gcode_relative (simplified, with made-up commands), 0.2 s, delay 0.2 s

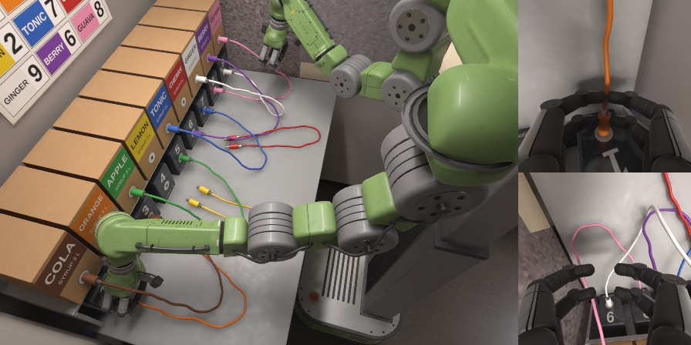R 463 -419 1004, 15 -3 -99, 20 98 0, 24, tips 18 -20 131, 18 20 131, -18 20 131, -18 -20 131. L 615 421 899, 11 34 -93, -2 94 34, 0, tips 19 9 130, 18 -6 130, -18 -14 130, -18 14 130. Base. Camera 222 503 1721, 18 -53 -83, -96 -27 -4

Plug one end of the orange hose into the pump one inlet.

T1 G91 G1 X1.2 Y0.1 Z-0.5 A0.0 B0.0 C0.0 S24.7
T2 G91 G1 X-5.8 Y-0.3 Z-0.4
M100 (base) 0.5 0.0 -0.1
